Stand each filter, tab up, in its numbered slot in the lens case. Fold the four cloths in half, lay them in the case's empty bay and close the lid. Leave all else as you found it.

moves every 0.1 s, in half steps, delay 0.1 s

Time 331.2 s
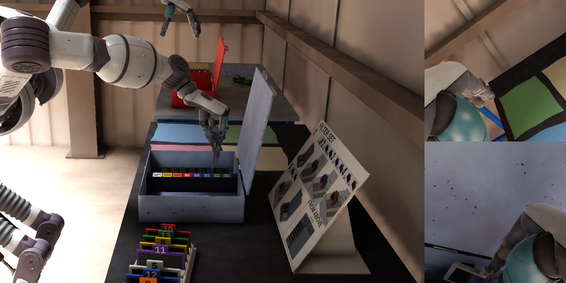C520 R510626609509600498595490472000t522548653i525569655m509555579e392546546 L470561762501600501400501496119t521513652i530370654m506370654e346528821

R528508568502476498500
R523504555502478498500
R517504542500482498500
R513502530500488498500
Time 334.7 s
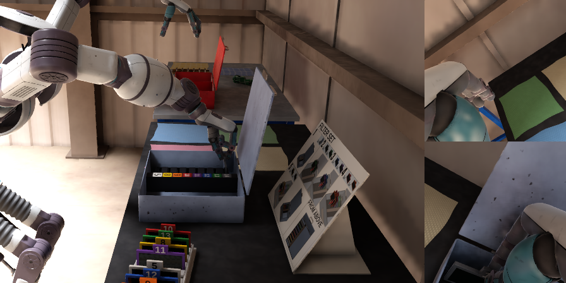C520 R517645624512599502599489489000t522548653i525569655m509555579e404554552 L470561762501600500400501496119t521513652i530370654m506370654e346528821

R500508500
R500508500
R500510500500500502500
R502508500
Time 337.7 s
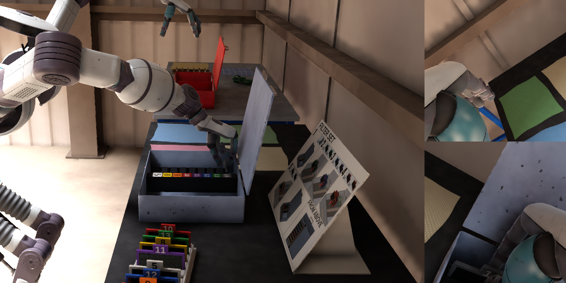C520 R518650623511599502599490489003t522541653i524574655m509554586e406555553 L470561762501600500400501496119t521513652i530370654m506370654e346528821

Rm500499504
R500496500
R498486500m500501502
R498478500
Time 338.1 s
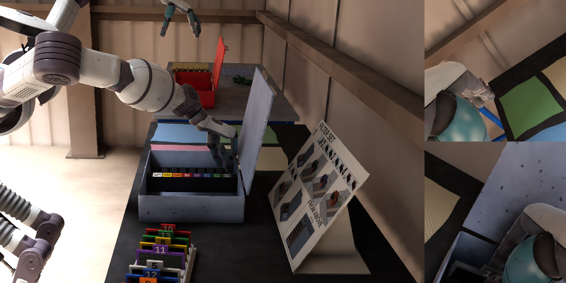C520 R518649623511599502599490489002t522541653i524574655m509553591e405555553 L470561762501600500400501496119t521513652i530370654m506370654e346528821

R496474500m500501502
R496470500m500501501
R496464500
R494458497
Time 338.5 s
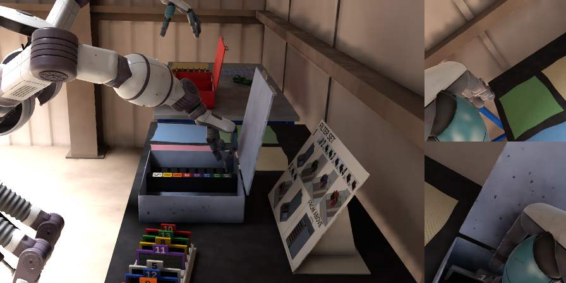C520 R517643623511599502599490489002t522541653i524574655m509554593e403552552 L470561762501600500400501496119t521513652i530370654m506370654e346528821

R493448489
R489446478498502500500e472486482
R486458466500508500500
R481476453500516502500
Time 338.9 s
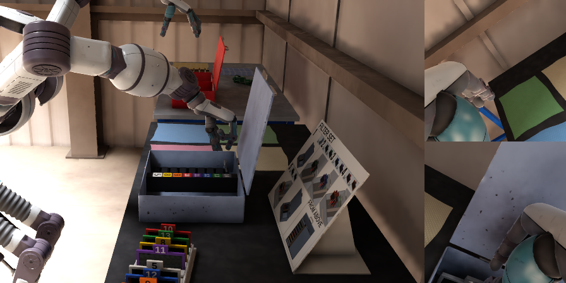C520 R515633620511599501599489488003t522541653i524574655m509554593e397549549 L470562762501600500400501496119t521513652i530370654m506370654e346528821

R483488443500524502500
R481494437500530502500
R479496427500532502500
R476496418500532502500e469506472
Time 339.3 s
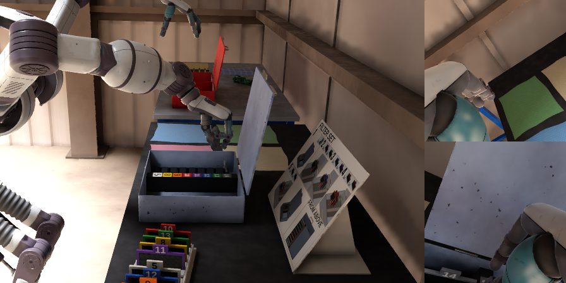C520 R511630608510599500595490470003t522541653i524574655m509554593e391548545 L470562762501600500400501496119t521513652i530370654m506370654e346528821

R474498414500532502500e467508470
R476498414500532502500e469506472
R476496416500532502500e471504476
R476498416500532502500e472506479
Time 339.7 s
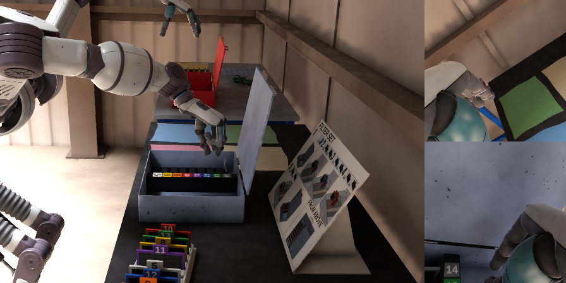C520 R505630591509600499586491449003t522541653i524574655m509554593e384549538 L470561762501600500400501496119t521513652i530370654m506370654e346528821

R476498416500532502500e472506479
R476498416498532502500e474508479
R476496416498532502500
R476498414500534502500
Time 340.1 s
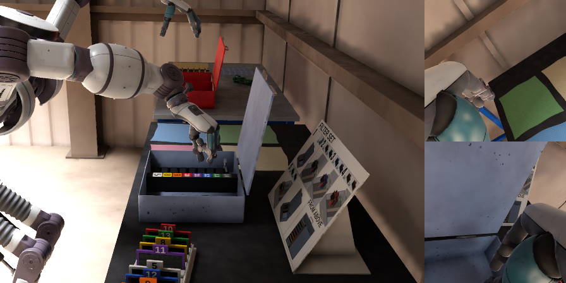C520 R500629574508600497572492431003t522541653i524574655m509554593e378551533 L470561762501600500400501496119t521513652i530370654m506370654e346528821

R476496414500534502500
R476498414500532504500
R476498416500532504500e480512483
R476496414498532502500e482514484
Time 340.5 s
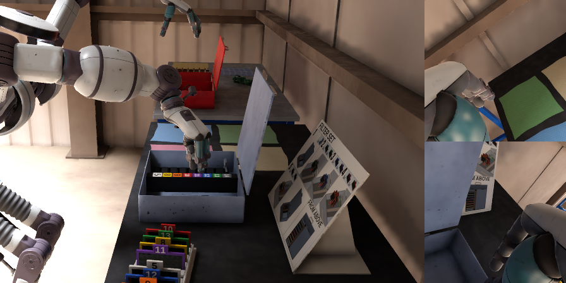C520 R494628556506600497555494416003t522541653i524574655m509554593e373554529 L470561762501600500400501496119t521513652i530370654m506370654e346528821

R476498414498532502500e482512486
R476496414500532502500e483510488
R476496414500532502500e485510488
R476496414498532502500e487512488
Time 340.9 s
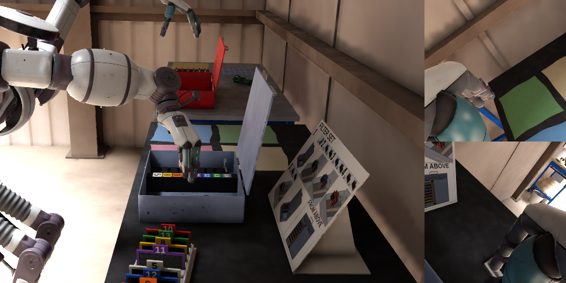C520 R488628538505600496534495406003t522541653i524574655m509554593e368557526 L470562762501600500400501496119t521513652i530370654m506370654e346528821

R476498414498532502500e489510491
R476500414500532502500
R478496419500532502500
R479496427500530502500
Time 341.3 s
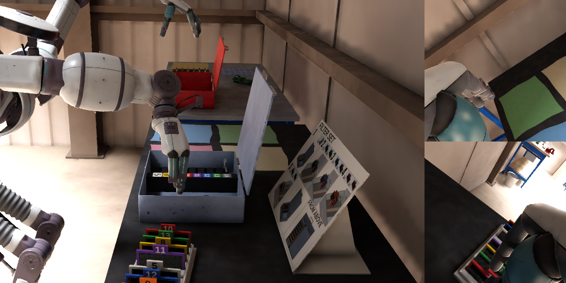C520 R483627521503600496512496401003t522541653i524574655m509554593e366559524 L470561762501600500400501496119t521513652i530370654m506370654e346528821

R483500442498530502500
R487506456498528502500
R490512463500522502500
R492520467500516502500
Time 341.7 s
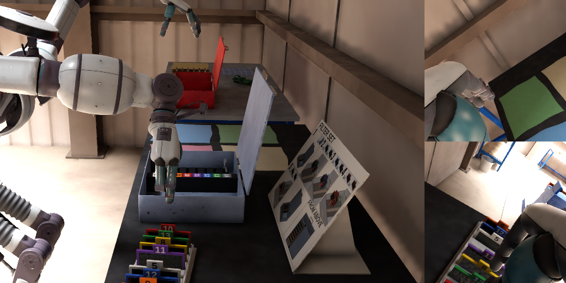C520 R479628510501600496492496400003t522541653i524574655m509554593e367559524 L470561762501600500400501496119t521513652i530370654m506370654e346528821

R493528471500512502500
R494538479498510502500e509520495
R495542487500510500500e511520495
R497542494500510500500
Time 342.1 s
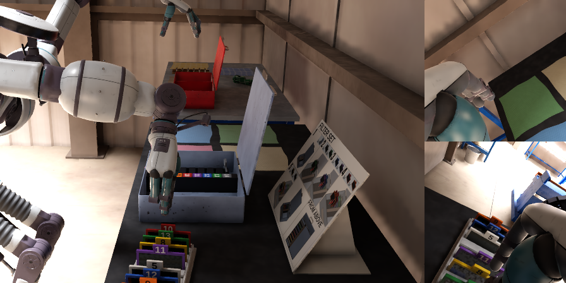C520 R478633504500600496484496401003t522541653i524574655m509554593e368561524 L470561762501600500400501496119t521513652i530370654m506370654e346528821

R500536496500508500500
R500528500500506500500
R500514500
hold
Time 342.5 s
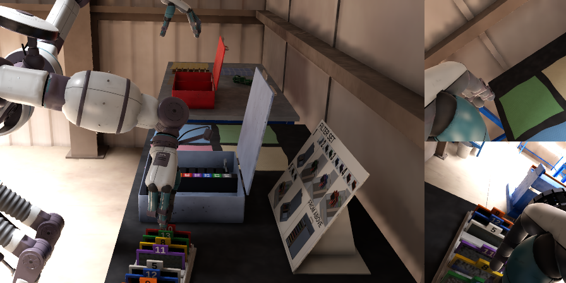C520 R477640504499600496478496403003t522541653i524574655m509554593e371563524 L470562762501600500400501496119t521513652i530370654m506370654e346528821

hold
hold
hold
R500502500
R500506500
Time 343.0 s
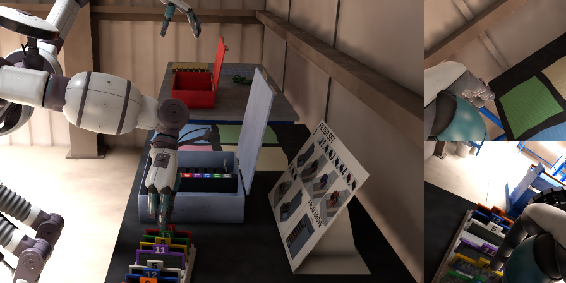C520 R477641503500600496478496403003t522541653i524574655m509554593e371563524 L470561762501600500400501496119t521513652i530370654m506370654e346528821

R500510500
R500512500
R500512500
R500512500
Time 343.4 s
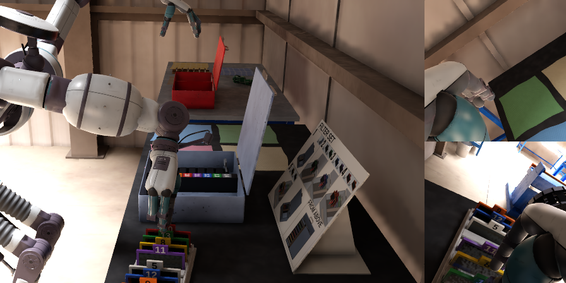C520 R477643503500600496478496403003t522541653i524574655m509554593e371564524 L470561762501600500400501496119t521513652i530370654m506370654e346528821

R500512502
R500512502
R500510500
R500510500
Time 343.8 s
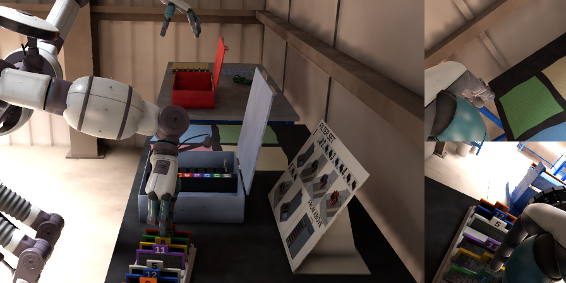C520 R477646504500600496478496403003t522541653i524574655m509554593e372564524 L470561762501600500400501496119t521513652i530370654m506370654e346528821

R500512500
R500512500
R500510500
hold
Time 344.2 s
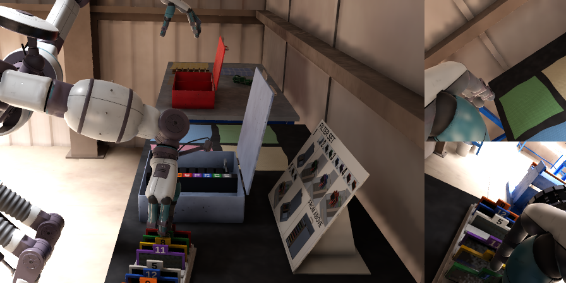C520 R477648504500600496478496403003t522541653i524574655m509554593e372565524 L470561762501600500400501496119t521513652i530370654m506370654e346528821

hold
hold
Rt500503500i501497500
Rt500505500i501495500
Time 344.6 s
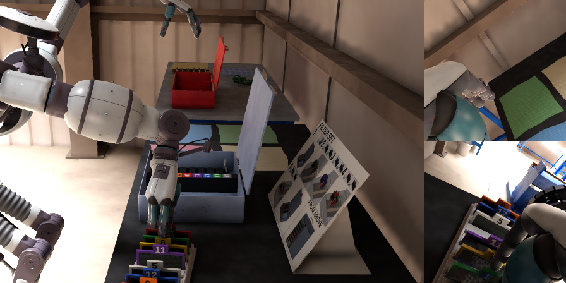C520 R477648504500600496478496403002t522542653i524574655m509554593e372565524 L470561762501600500400501496119t521513652i530370654m506370654e346528821

Rt500505500i501494500
Rt499505500i500494500
Rt499500500i500496500
Rt500506498i501494497m500500499
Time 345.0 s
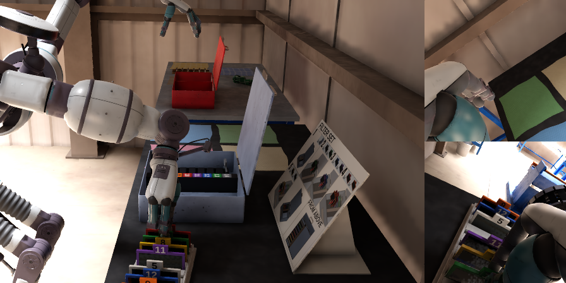C520 R477648504500600496478496403000t521545654i524569656m509554593e372565524 L470561762501600500400501496119t521513652i530370654m506370654e346528821

Rt501513496i502488495m500500496
Rt502519493i503484493
Rt502517494m500500496
Rt502517494i503483493m500500496
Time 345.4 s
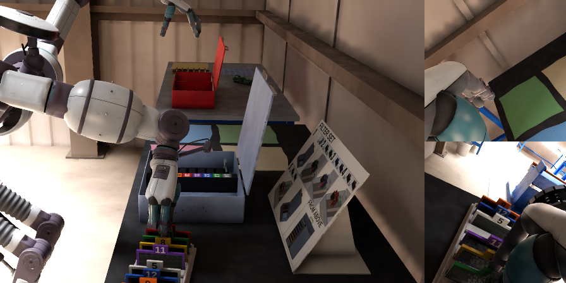C520 R477648504500600496478496403000t521548653i525568655m509554589e372565524 L470561762501600500400501496119t521513652i530370654m506370654e346528821

Rm500500496
Rm500500496
hold
R500496500m500500496
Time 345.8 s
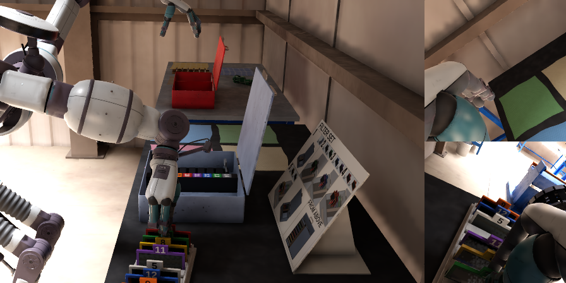C520 R477648504500600496478496403000t521548653i525568655m509555584e372565524 L470561762501600500400501496119t521513652i530370654m506370654e346528821

R500490500
R500482500m500500497
R500478500m500501498
R500478500
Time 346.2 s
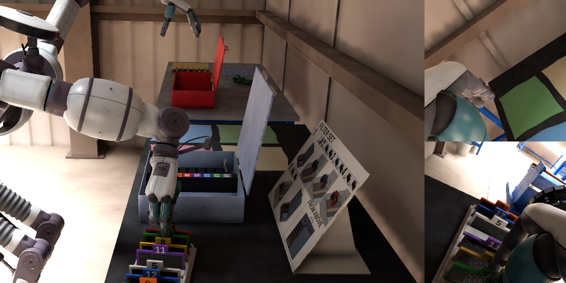C520 R477645504500600496478496403000t521548653i525568655m509555580e372564524 L470561762501600500400501496119t521513652i530370654m506370654e346528821

R500478500
R500476500
R500472500e498498500
R500466500
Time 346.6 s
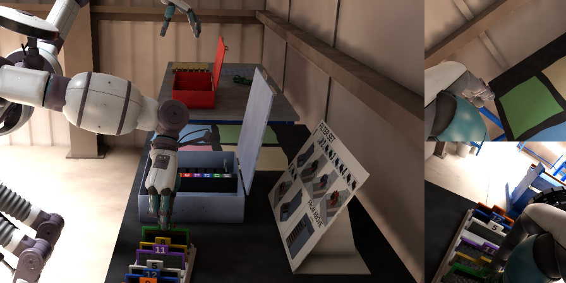C520 R477641504500600496478496403000t521548653i525568655m509556579e371563524 L470561762501600500400501496119t521513652i530370654m506370654e346528821

R500454500
R500442500
R500434500
R501434506
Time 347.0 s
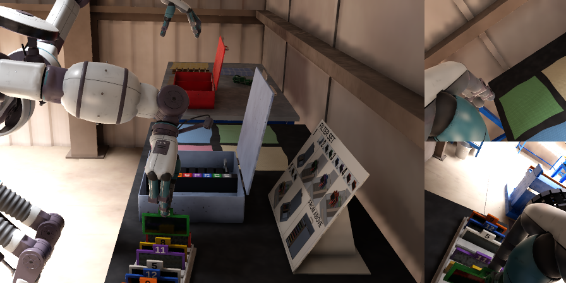C520 R477631504500600496478496403000t521548653i525568655m509556579e370560525 L470561762501600500400501496119t521513652i530370654m506370654e346528821

R506444519500498502500
R510458531498492502500e501484508
R511476542498480500500e496492502
R512492550500472500500e486498496
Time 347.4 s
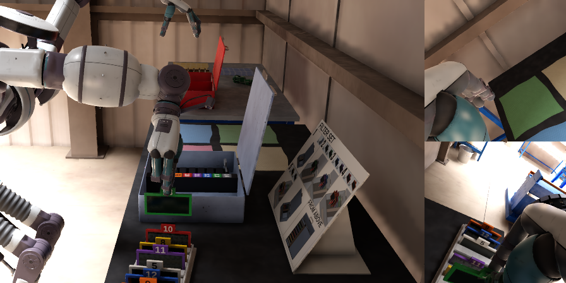C520 R479620510500600495484495401000t521548653i525568655m509556579e369555527 L470562762501600500400501496119t521513652i530370654m506370654e346528821

R513498558500468500500
R516498566500468498500
R518500571500468498500
R517502573502468500500
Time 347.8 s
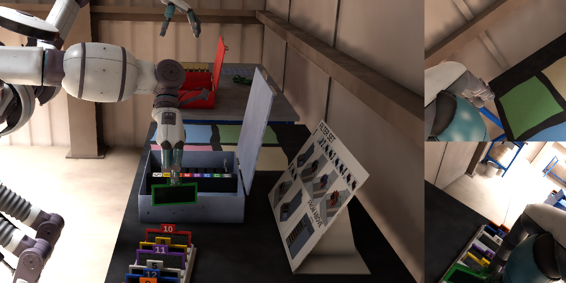C520 R483620523501600495507495400000t521548653i525568655m509556579e368554527 L470561762501600500400501496119t521513652i530370654m506370654e346528821

R520502571502468500500
R518500571502468498500t504517494i503483494m500500499e502500500
R518500569500468498500e502504498
R518502569500468498500
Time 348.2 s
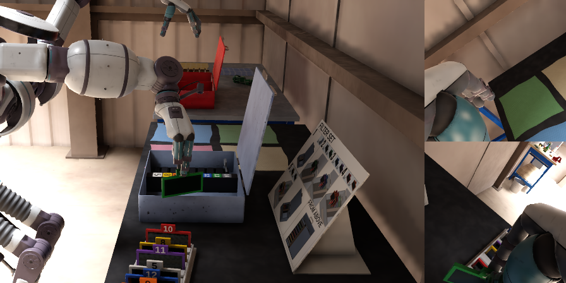C520 R487620537502600495530495405000t522548653i525568655m509556579e368553528 L470561762501600500400501496119t521513652i530370654m506370654e346528821

R518504571502468500500
R518502571502468500500
R518500571502468498500
R518500571502468498500
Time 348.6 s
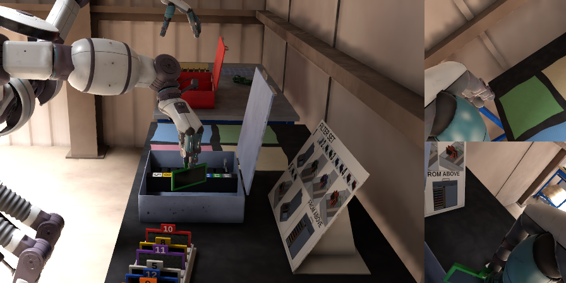C520 R491620552503600496551495414000t522547653i525568655m509556578e370552529 L470562762501600501400501496119t521513652i530370654m506370654e346528821

R516500568500468498500
R518500569500468498500e511500505
R518500571502468498500e513502506
R518502569502468500500e515500508
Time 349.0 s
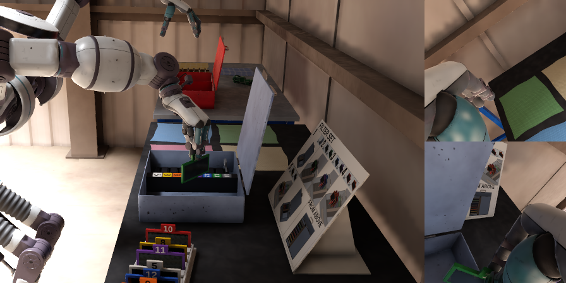C520 R495621567505600497569494428000t522548653i525568655m509556578e373551531 L470561762501600501400501496119t521513652i530370654m506370654e346528821

R518500569502468498500
R518500569502468498500
R518502571502468498500
R518502569500468498500
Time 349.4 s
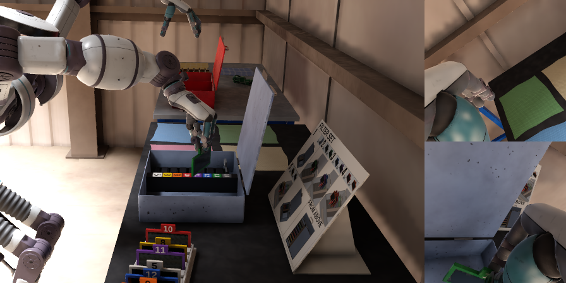C520 R499621581506600498584494446000t522548653i525568655m509556578e377549534 L470561762501600501400501496119t521513652i530370654m506370654e346528821

R517500562500468498500
R515500556502470500500e516508504
R514500548502470500500e512512499
R515502546502474498500
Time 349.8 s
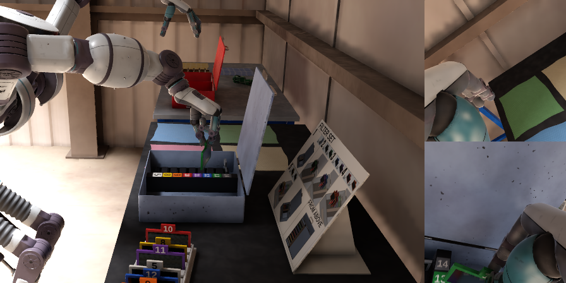C520 R502621594506600499594494466000t522548653i525568655m509556578e381549536 L470561762501600501400501496119t521513652i530370654m506370654e346528821

R516502554502482498500
R517504562502488500500
R518504567500490500500
R518506567500488498500
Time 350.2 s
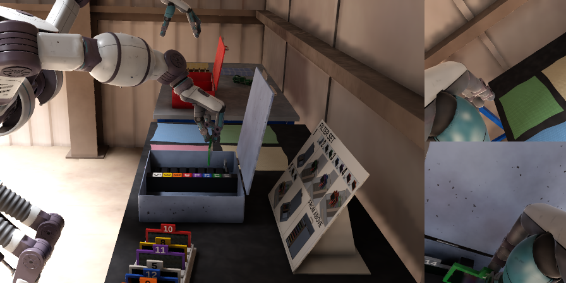C520 R506622606506600500597494477000t522548653i525568655m509556578e387547542 L470561762501600501400501496119t521513652i530370654m506370654e346528821

R516504564502488498500
R515508558502488500500
R512512550500488500500e528504520
R511516540500490498500e523508513
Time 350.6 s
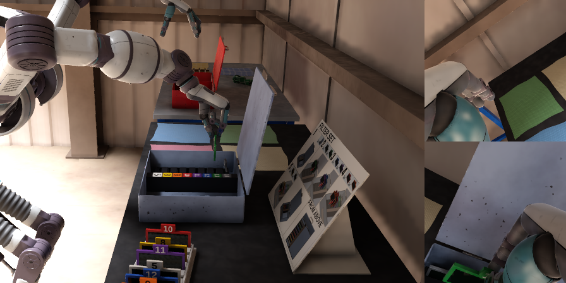C520 R510624619506600500599494486000t522548653i525568655m509556578e393545548 L470561762501600501400501496119t521513652i530370654m506370654e346528821

R507524527
R504526517502498500500
R501530508
R502530504
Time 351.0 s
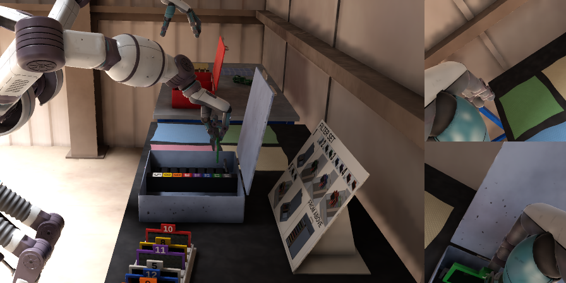C520 R511629623506600501599494488000t522548653i525568655m509556578e397547550 L470561762501600500400501496119t521513652i530370654m506370654e346528821

R500530502
R500532500
R500532500
R500532500
